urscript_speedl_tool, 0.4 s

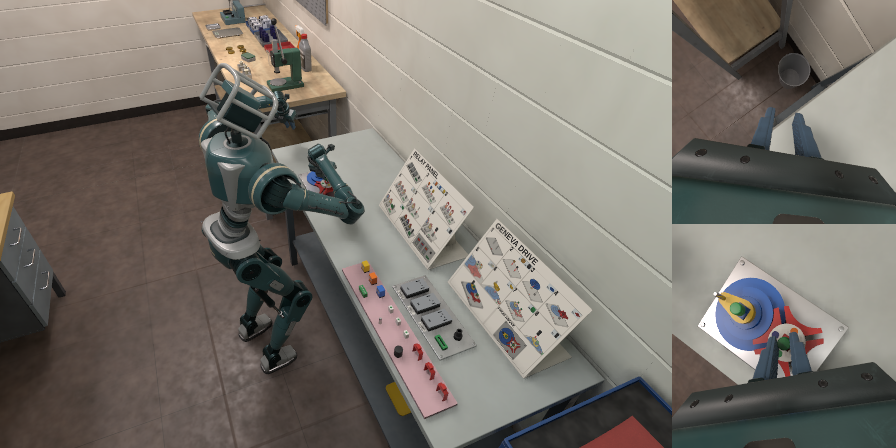R -51 1186 1660, 17 89 42, 93 0 -37, 17. L -247 1167 2094, 18 91 38, 89 1 -45, 26. Base. Camera 1270, -1 66 75, 100 1 0

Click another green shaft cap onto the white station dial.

speedl(in_tool([-0.011, 0.001, 0.022, 0.00, 0.00, 0.00]), a=5) # right
rq_move(255) # right
speedl(in_tool([0.000, 0.000, 0.000, 0.00, 0.00, 0.00]), a=5) # left
rq_move(195) # left
set_base([0.000, 0.000, 0.000])
